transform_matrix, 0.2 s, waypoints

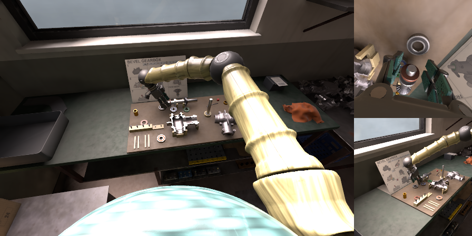R 865 51 65, 4 -45 -89, 99 11 -1, 57. Base. Head -2 49. Camera 129 -3 739, 66 -2 -75, -3 -100 0
matrix: -0.097 0.994 0.043 0.865 0.885 0.105 -0.454 0.051 -0.456 -0.006 -0.890 0.065; gripper: 0.057
base: 0.000 0.000 0.000
head: -0.031 0.851

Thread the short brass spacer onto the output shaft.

matrix: -0.085 0.995 0.046 0.865 0.886 0.097 -0.454 0.056 -0.456 0.002 -0.890 0.080
